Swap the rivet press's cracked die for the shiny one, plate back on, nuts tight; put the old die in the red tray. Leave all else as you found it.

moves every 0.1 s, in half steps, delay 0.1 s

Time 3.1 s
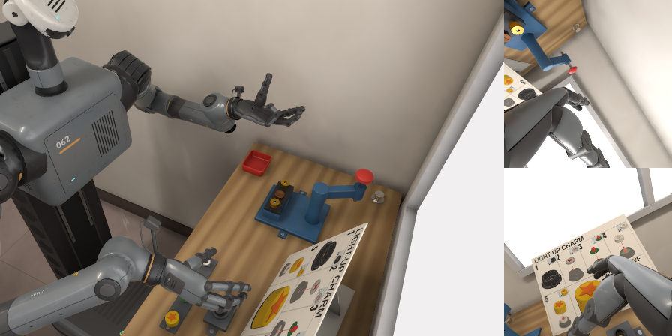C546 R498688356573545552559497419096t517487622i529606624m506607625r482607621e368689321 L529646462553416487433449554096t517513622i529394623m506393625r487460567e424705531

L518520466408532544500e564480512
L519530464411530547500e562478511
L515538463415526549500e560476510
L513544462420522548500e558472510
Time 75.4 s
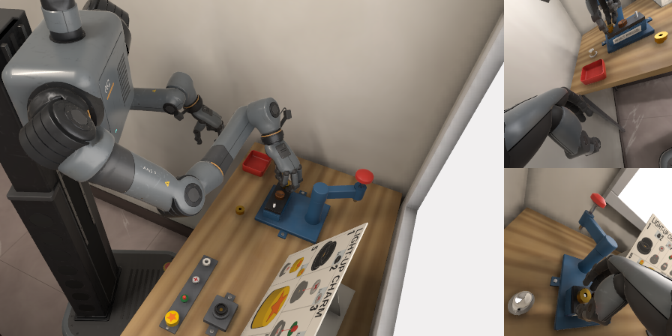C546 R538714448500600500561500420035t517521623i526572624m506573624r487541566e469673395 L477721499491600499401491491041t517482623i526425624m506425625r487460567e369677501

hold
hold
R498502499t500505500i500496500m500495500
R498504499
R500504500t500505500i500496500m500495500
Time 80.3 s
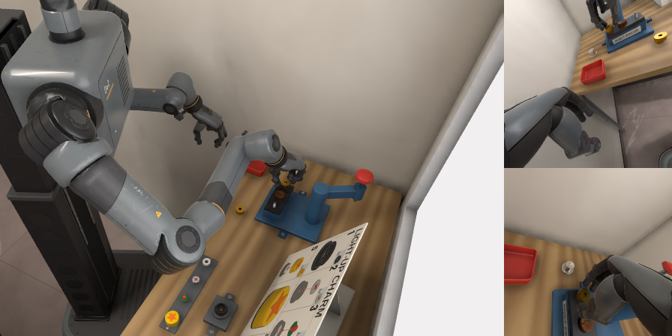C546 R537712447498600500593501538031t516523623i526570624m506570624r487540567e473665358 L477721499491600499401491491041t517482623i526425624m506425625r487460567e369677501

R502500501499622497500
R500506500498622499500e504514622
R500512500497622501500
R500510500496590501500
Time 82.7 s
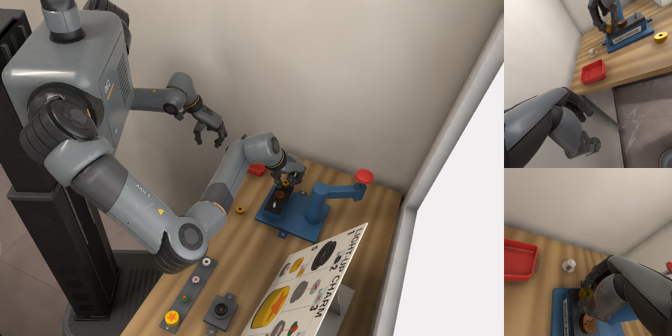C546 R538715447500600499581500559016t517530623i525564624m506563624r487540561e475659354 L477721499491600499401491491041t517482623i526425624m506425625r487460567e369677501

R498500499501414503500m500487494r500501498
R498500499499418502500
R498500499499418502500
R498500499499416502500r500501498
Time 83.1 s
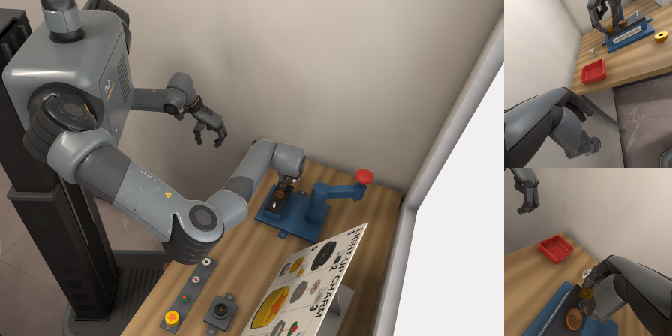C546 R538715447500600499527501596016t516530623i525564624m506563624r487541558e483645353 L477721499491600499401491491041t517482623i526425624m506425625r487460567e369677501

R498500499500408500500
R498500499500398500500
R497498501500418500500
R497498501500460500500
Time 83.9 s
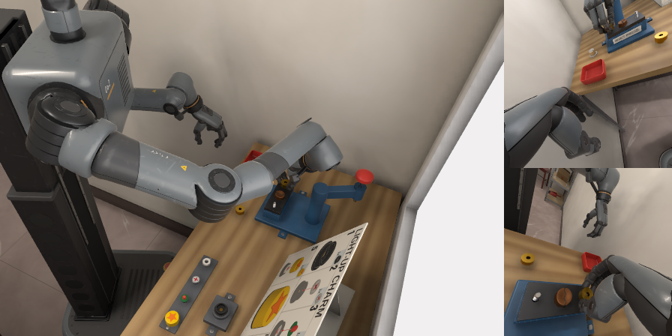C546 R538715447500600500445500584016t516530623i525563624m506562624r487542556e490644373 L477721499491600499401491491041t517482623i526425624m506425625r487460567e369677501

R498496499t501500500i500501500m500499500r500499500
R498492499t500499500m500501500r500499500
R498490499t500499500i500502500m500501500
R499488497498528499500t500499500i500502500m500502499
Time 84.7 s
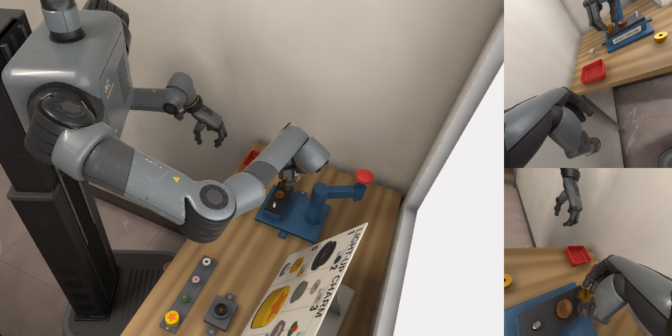C546 R538712447499600499491501600026t516525623i525568624m506567624r487542556e488642361 L477721499491600499401491492041t517482623i526425624m506425625r487460567e369677501

R499500504503582499500i500502500r500498506
R498500506503580499500r500498506
R499498504503580499500r500500505
R497500501501590498500i500501501r500500504
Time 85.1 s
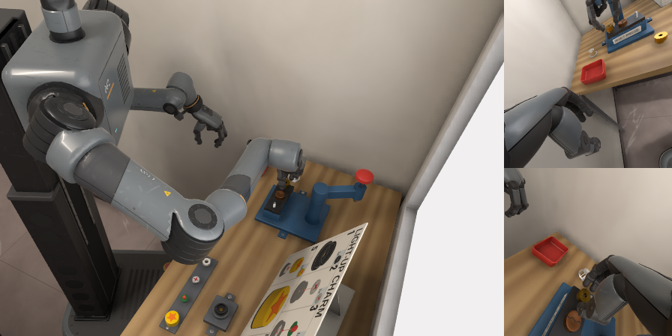C546 R538712447499600499549501587029t517524623i526570624m506570624r487540563e483644351 L477721499491600499401491491041t517482623i526425624m506425625r487460567e369677501

R499500502501604498500
R501500504501614498500r500500502
R503498503499620497500
R504498501499622497500e493554597
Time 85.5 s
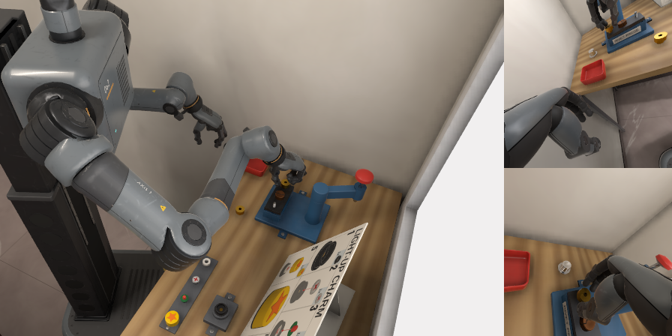C546 R537712447499600500596501527030t517524623i526571625m506570624r487540566e476659356 L477721499491600499401491491041t517482623i526425624m506425625r487460567e369677501

R504500501499622497500
R502506501498622499500e496528626
R499512502498622499500
R499510502498590499500
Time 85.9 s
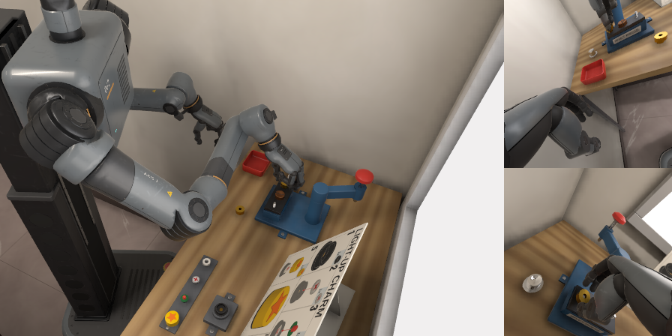C546 R538713448500600501581501442030t517524623i526571625m506570624r487540567e475669378 L477721499491600499401491491041t517482623i526425624m506425625r487460567e369677501

R497506501497542501500
hold
hold
hold
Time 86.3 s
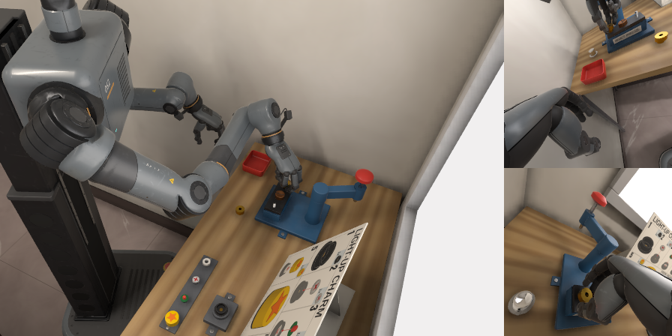C546 R538714448500600500560500420030t517524623i526570625m506570624r487540567e474669391 L477721499491600499401491491041t517482623i526425624m506425625r487460567e369677501

hold
hold
R501498503
hold
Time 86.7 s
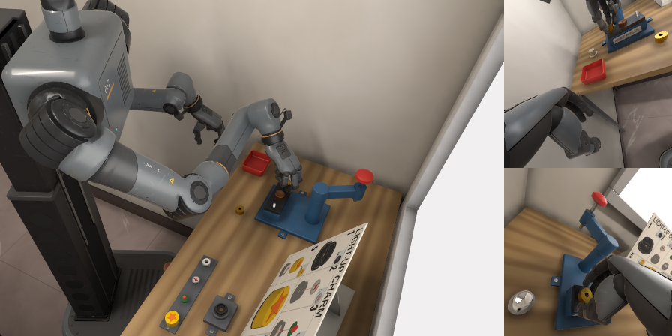C546 R538714448500600500560500420030t517524623i526570625m506570624r487540567e474669391 L477721499491600499401491491041t517482623i526425624m506425625r487460567e369677501

hold
hold
R500502500t500502501i500496500m500497501
R500504500t500504501i499494500m500496501
R498504499t500504500i499494499m500495500
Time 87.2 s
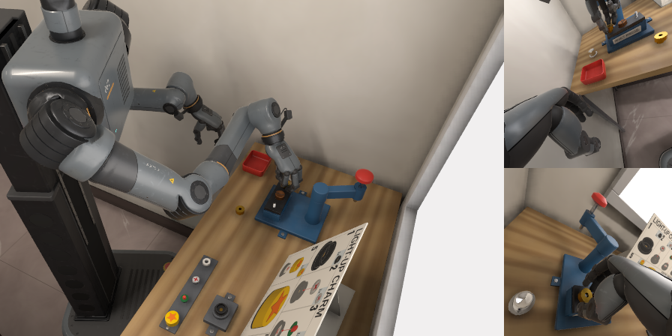C546 R538714448500600500561500420029t517524623i526570625m506570624r487540567e474669392 L477721499491600499401491491041t517482623i526425624m506425625r487460567e369677501

R498504499t500505500i499494500m500494500
Rt500505500i500497500m500494500
R500500500500494500500t500501500i500499500m500499500
R500500500500458500500t501510497i500495498m500496497r500500499e506500451
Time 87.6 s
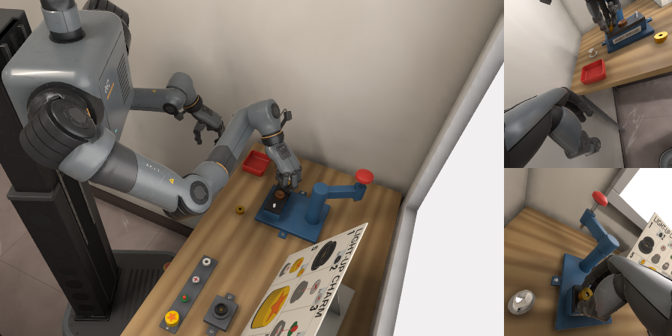C546 R538714448500600500561500420020t517528624i525564625m506565625r487540567e474669392 L477721499491600499401491491041t517482623i526425624m506425625r487460567e369677501

R498502499500416500500t502520493i499490496m500491495r500500497
R497500497500392500500t502519494i499491497e509486382
R497500497500382500500t502520493i499490497m500490496r500500497
R499500497500380500500t502522492i499489496m500489495r500500497
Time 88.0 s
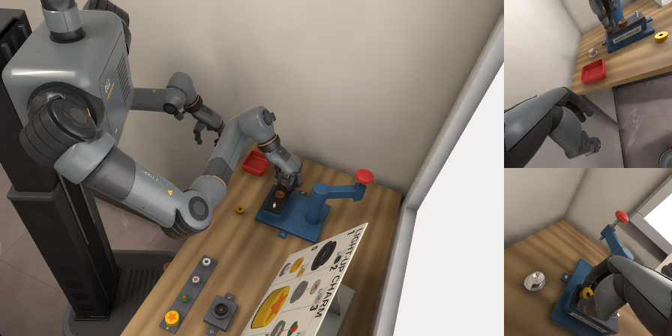C546 R538715448500600500592500461017t517530623i525563624m506564624r487540564e475668376 L477721499491600499401491491041t517482623i526425624m506425625r487460567e369677501

R499500497500378500500t502524491i499488496m500488495r500500497e508448399
R499500497500378500500r500500497
R499500497502382501500t501524491r500500497
R501498498502396501500
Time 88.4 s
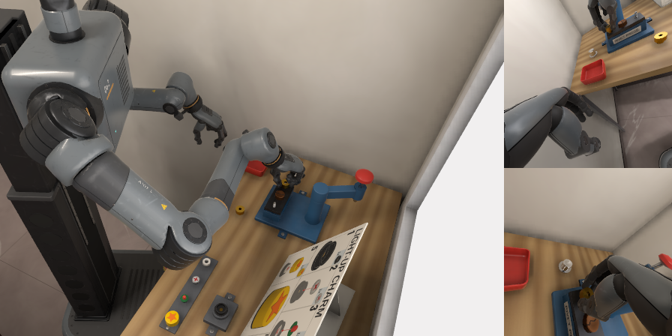C546 R538715448500600499588500547016t518531623i525563624m506564624r487540561e477658355 L477721499491600499401491491041t517482623i526425624m506425625r487460567e369677501

R501498498502410501500r500501497
R501500496499418502500
R503500497499422502500
R505500498499424502500r500501499
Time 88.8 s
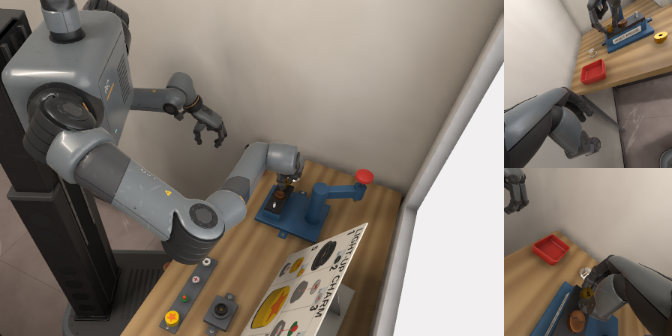C546 R537715448500600499537501593016t517531623i525563624m506565624r487541558e484642352 L477721499491600499401491491041t517482623i526425624m506425625r487460567e369677501

R504498499500420500500
R504498499500410500500
R504498501499398502500
R503498503501422503500
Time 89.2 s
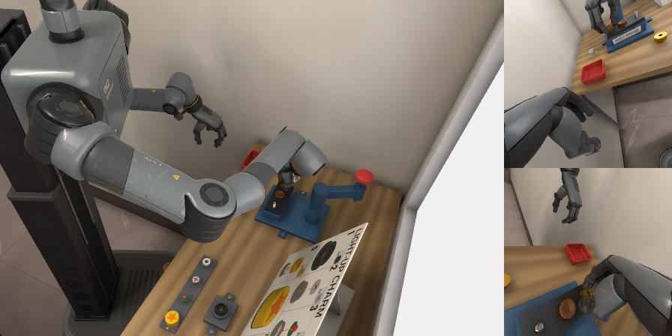C546 R538715447501600499477501597016t517531623i525563624m506565624r487542557e489641362 L477721499491600499401491491041t517482623i526425624m506425625r487460567e369677501

R501498503501464503500
R501498503500492500500
hold
Rt502521492i499489496m500488495r500501500
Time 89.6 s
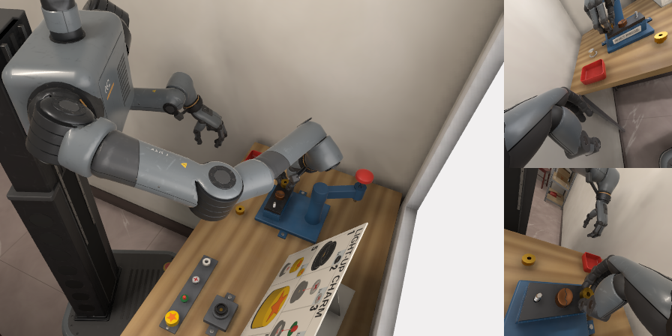C546 R538714447500600500445500584016t517531623i525563624m506564624r487542557e491642373 L477721499491600499401491492041t517482623i526425624m506425625r487460567e369677501

R501498503t501510497i500495498m500495498
R501496503t500499500i500501500m500501500r500499500
R501492503r500499500
R501488503500502500500t500499500i500502500m500502500
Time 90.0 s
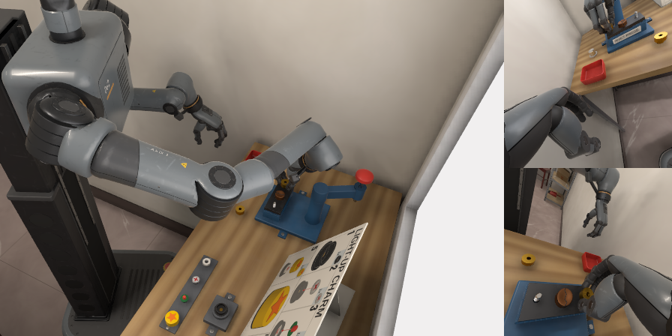C546 R538714447500600500445500584018t517529623i525564624m506565624r486543557e491642373 L477721499491600499401491491041t517482623i526425624m506425625r487460567e369677501

R502488501500530500500t500499500i500502500m500502500
R500490500500572500500t500497500i500504500m500504500e487486421
R497494497500590500500t499495500i500505500m500504500r500499504
R497496497500586500500t499496500r500498506
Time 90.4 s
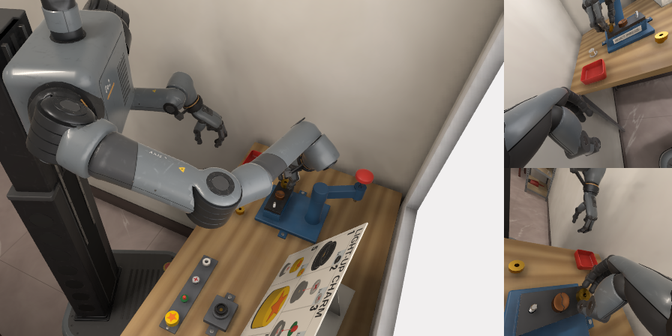C546 R538712448500600499468501595024t517527623i525567624m506568624r487542557e490640365 L477721499491600499401491491041t517482623i526425624m506425625r487460567e369677501

R496500499502580501500t500498500r500499508
R497502501502578501500e479506457
R497502503502576501500r500500504
R497500503501574498500
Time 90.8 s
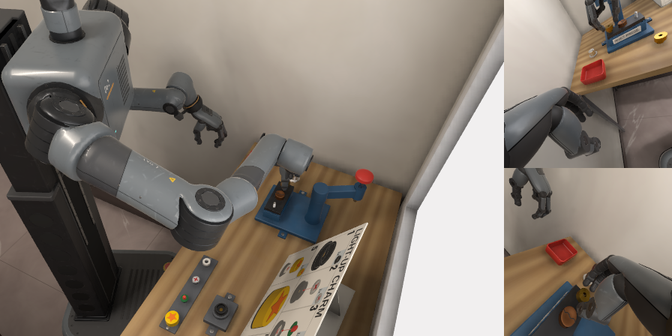C546 R538712447499600499528501596031t517523623i526571624m506571624r487540564e486638353 L477721499491600499401491491041t517482623i526425624m506425625r487460567e369677501

R497500501501582498500
R499500502500598500500
R501502503500612500500
R504500501501620498500
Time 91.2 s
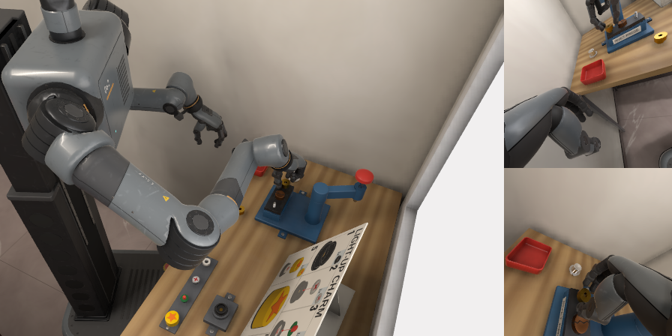C546 R537712447499600500578501562031t517523623i526571624m506571624r487540566e480650351 L477721499491600499401491491041t517482623i526425624m506425625r487460567e369677501

R502502501499622497500e494560589
R502502501498622499500
R502504501497622501500
R500510500497622501500e493526629
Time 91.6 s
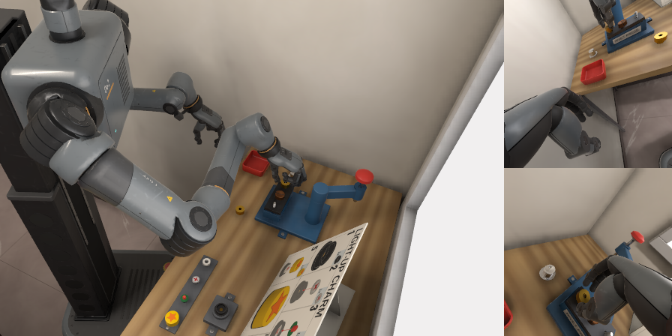C546 R538712448500600501598500479031t517523623i526571624m506571624r487540566e478663368 L477721499491600499401491491041t517482623i526425624m506425625r487460567e369677501

R498512499497604501500e493510612
R496508501497558501500
R496504499497518501500
hold
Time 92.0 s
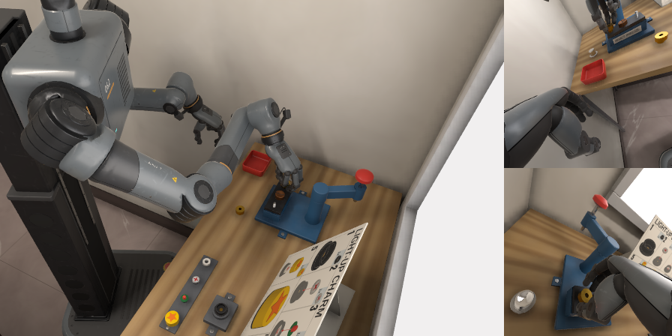C546 R538713448500600501563501422031t517523623i526571624m506571624r487540566e476667389 L477721499491600499401491491041t517482623i526425624m506425625r487460567e369677501

hold
hold
R499504502t500501500m500499500
Rt500504500i500496500m500495500
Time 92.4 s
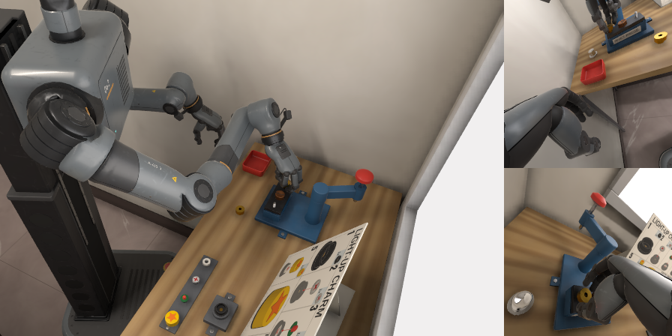C546 R538713448500600500561500421031t517523623i526571624m506571624r487540566e476667389 L477721499491600499401491491041t517482623i526425624m506425625r487460567e369677501

R500504500
Rt500504500m500495500
R500502500t500504500i500496500m500495500
R500502500500494500500t500501500m500495500
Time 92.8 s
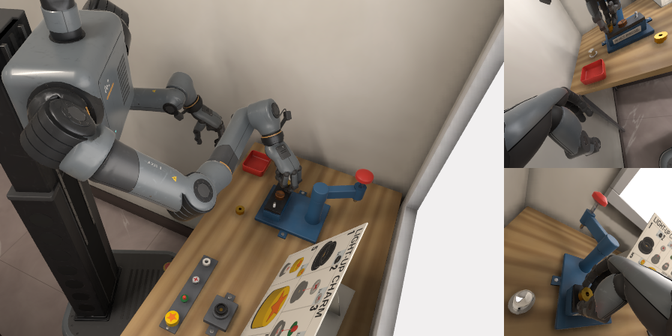C546 R538714448500600500561500421023t517527623i525567624m506566624r487540566e476667390 L477721499491600499401491491041t517482623i526425624m506425625r487460567e369677501

R501500498500458500500t500498500i500496500m500500499
R499500497500418500500t500504499i500499500m500498499e508492410
R499500497500392500500t501515496i500495498m500493497r500500498
R498500499500382500500t502525493i499490497m500489496r500500497e508468382
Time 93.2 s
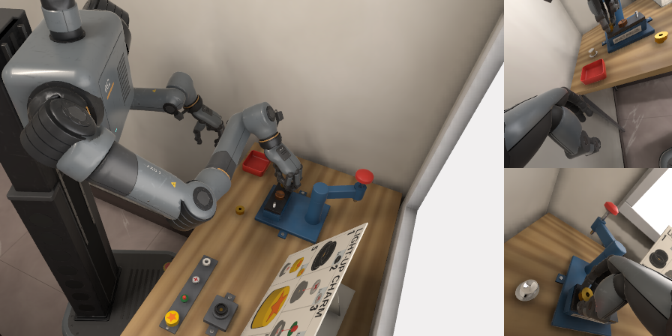C546 R538714448500600500582500442021t517526623i525565625m506564624r487540566e477666380 L477721499491600499401491491041t517482623i526425624m506425625r487460567e369677501

R498500499500380500500t502526491i499487496m500488495
R498500499499380502500r500500497
R498500499501378503500i499486496m500487495r500500497e511432421
R498500499502382501500
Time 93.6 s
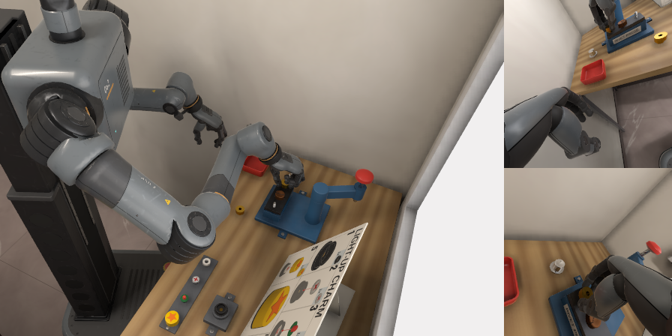C546 R538715448500600499597500526016t518531623i525565624m506562624r487540563e478658358 L477721499491600499401491491041t517482623i526425624m506425625r487460567e369677501

R498500499502400501500r500500497
R500500500501416503500
R500500500501426503500
R501500498499430502500r500501498
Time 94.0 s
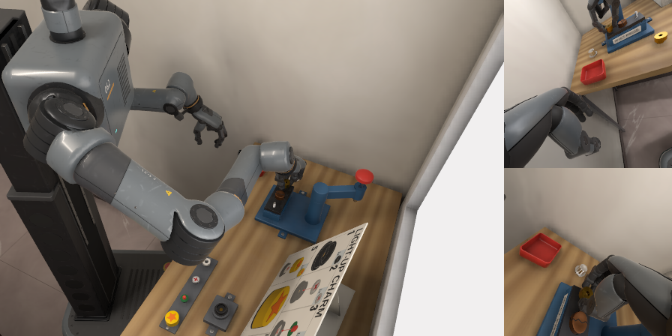C546 R538714447500600499552501586016t517531623i525565625m506563624r487540560e484642351 L477721499491600499401491491041t517482623i526425624m506425625r487460567e369677501

R501500498500430500500
R500500500500428500500e512512538
R501498503500420500500m500487494r500501499e505548553
R502498501497404501500e509550584
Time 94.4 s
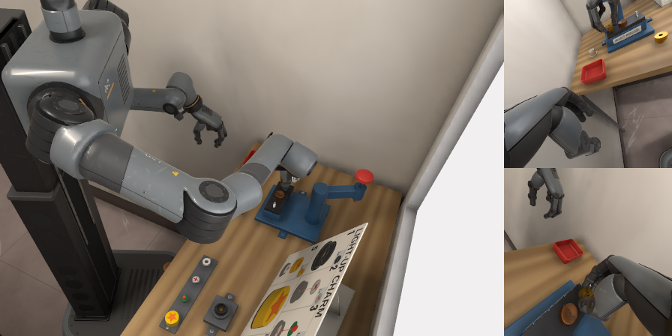C546 R538714447501600500502500600016t517531623i525565625m506562624r487541558e488637357 L477721499491600499401491491041t517482623i526425624m506425625r487460567e369677501

R500498500500406500500
R499498502500442500500
R497498501500480500500
hold
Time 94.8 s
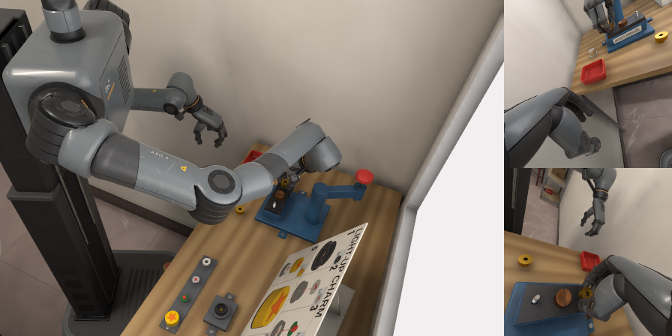C546 R538714448500600500447500585016t517530623i525564624m506562624r487542557e490643372 L477721499491600499401491491041t517482623i526425624m506425625r487460567e369677501

hold
Rt501516495i499492497m500492497r500501500
R498494499t500504499i500498499m500498499r500501500
R498490499t500499500i500501500m500501500r500499500
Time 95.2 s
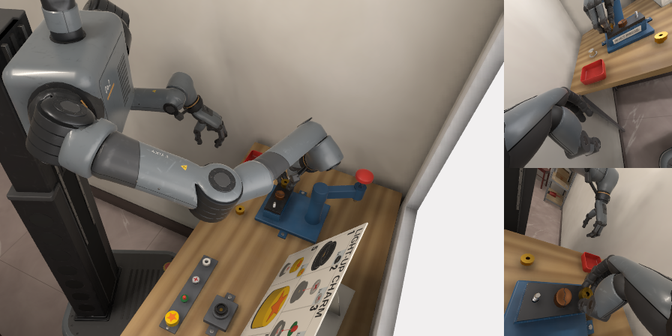C546 R538714447499600500445499584016t517530623i525564624m506562624r487542557e490643373 L477721499491600499401491491041t517482623i526425624m506425625r487460567e369677501

R498488499498506499500t500499500i500501500m500501500r500499500
R498486499498542499500t500499500i500502500m500501500
R501490498501582498500t501499499i500503500m500502499e482490411
R499496497501592498500t501495500i501506500m500506500r500500502e478488412
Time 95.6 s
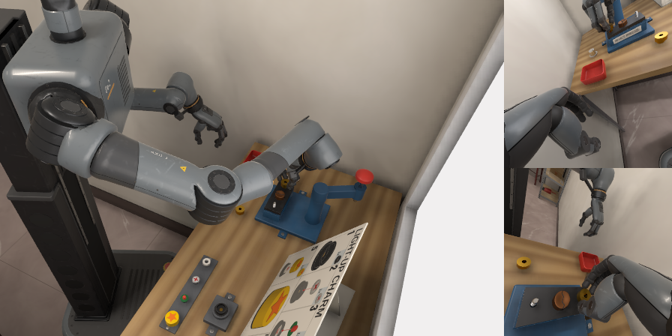C546 R538713448500600499456501590021t517527624i525566624m506564625r487542557e490643369 L477721499491600499401491491041t517482623i526425624m506425625r487460567e369677501

R496498499502586501500t500496500i500504500m500506500r500499505
R497500501502582501500r500499505e474508446
R497502503503580499500r500499506
R497500503503580499500r500500505
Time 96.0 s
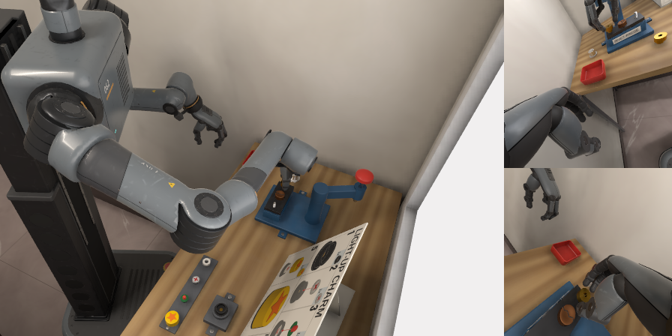C546 R538712447499600499519502598030t517523623i526571624m506570624r487541561e485641354 L477721499491600499401491492041t517482623i526425624m506425625r487460567e369677501

R497498503503582499500r500500504
R499500502501594498500
R501502503500608500500
R501500503500618500500
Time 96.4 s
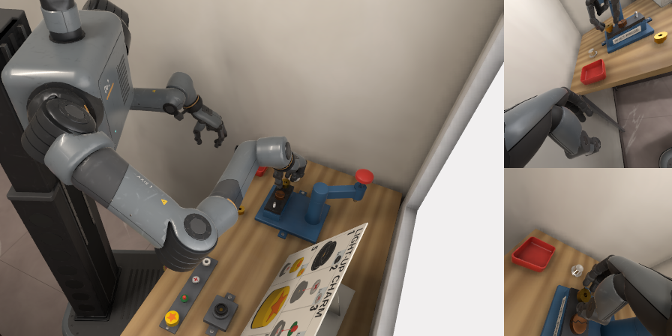C546 R537712447499600500573501568030t517523623i526571624m506570624r487540566e479652351 L477721499491600499401491491041t517482623i526425624m506425625r487460567e369677501

R501500503499622497500
R501500503499622497500e496548602
R502502501498622499500
R502506501498622499500
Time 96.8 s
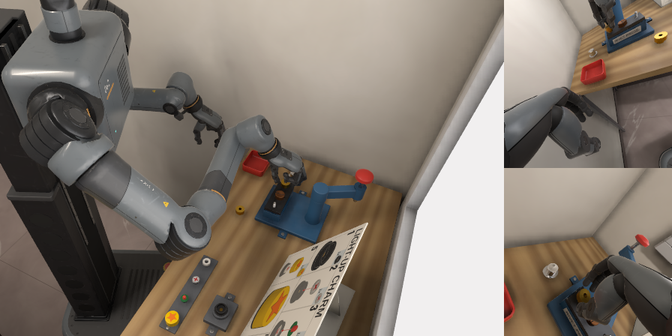C546 R538712448500600501599501487030t517523623i526571624m506570624r487540566e476666367 L477721499491600499401491491041t517482623i526425624m506425625r487460567e369677501

R500512500497616501500e494510627
R497510501497576501500
R497504501497530501500
hold
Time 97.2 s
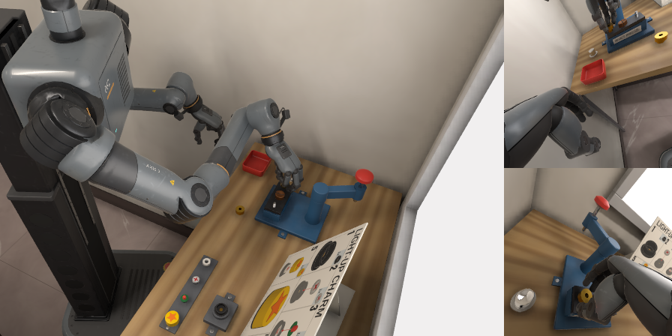C546 R538713448500600501562500422030t517523623i526571624m506570624r487540566e474669390 L477721499491600499401491491041t517482623i526425624m506425625r487460567e369677501

hold
hold
hold
R500502500t500504500i500496500m500496500
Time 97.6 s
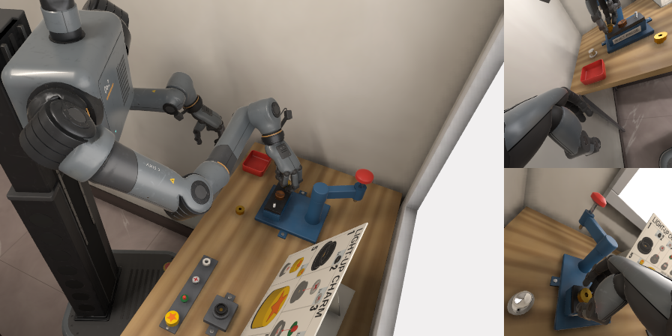C546 R538713448500600500560500420030t517523623i526571624m506570624r487540566e474669391 L477721499491600499401491491041t517482623i526425624m506425625r487460567e369677501

hold
R500504500t500504500i500496500m500496500
R500504500t500504500i500496500m500495500
Ri500496500
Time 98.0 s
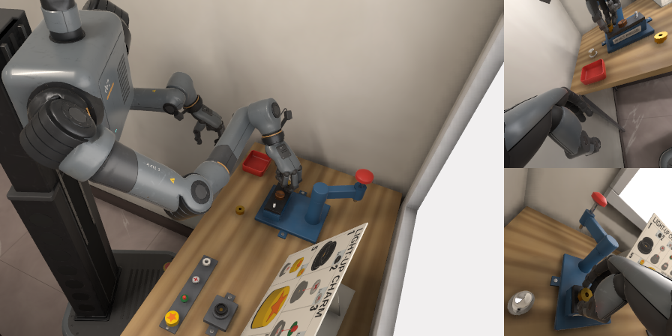C546 R538714448500600500560500420023t517527623i525567624m506566624r487540566e474669391 L477721499491600499401491491041t517482623i526425624m506425625r487460567e369677501

R500500500500492500500t500499500i500496500m500498500
R500500500500456500500t500503499i500498499m500498499
R498500499500418500500t501514496i500494498m500493497r500500498
R496500499500394500500t502524492i499490497m500488495r500500497e509486384
